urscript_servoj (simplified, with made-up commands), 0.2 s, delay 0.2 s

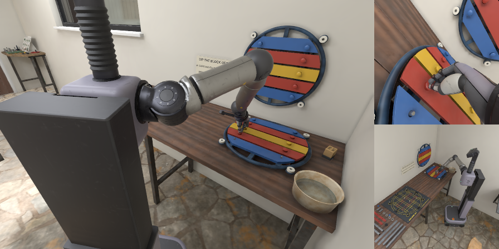R joints 130 56 0 97 41 24 -73, 484 -422 65, 1 0 -100, 87 -49 1, 0, tips 12 35 104, 20 43 105, 5 42 104, -9 34 55. Torso joints 834. Base. Camera -376 -280 594, 85 14 -51, 17 -99 0
servoj([2.2771, 0.9742, -0.0030, 1.6967, 0.7143, 0.4103, -1.2671])
rq_move(255)
set_thumb([0.012, 0.035, 0.104])
set_index([0.020, 0.043, 0.105])
set_middle([0.005, 0.042, 0.104])
set_ring([-0.009, 0.034, 0.055])
set_torso([0.834])
set_base([0.000, 0.000, 0.0000])

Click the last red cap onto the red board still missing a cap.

servoj([2.2846, 0.9539, -0.0257, 1.6899, 0.7425, 0.3844, -1.2730])
set_thumb([0.014, 0.051, 0.098])
set_index([0.018, 0.037, 0.103])
set_middle([0.005, 0.035, 0.102])
set_ring([-0.009, 0.034, 0.051])
set_torso([0.832])
set_base([0.000, 0.000, 0.0001])
